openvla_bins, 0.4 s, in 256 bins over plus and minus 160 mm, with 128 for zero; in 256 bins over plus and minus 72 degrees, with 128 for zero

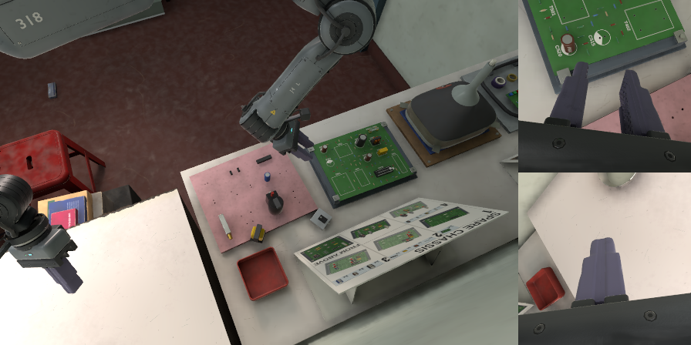R -363 217 671, 29 82 49, -93 12 35, 0. L 140 -63 1002, 67 41 62, -15 89 -43, 33. Base. Camera 970, 0 -44 -90

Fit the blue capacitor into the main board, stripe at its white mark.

128 128 128 128 128 128 1 118 133 127 129 131 142 90 128 128 128
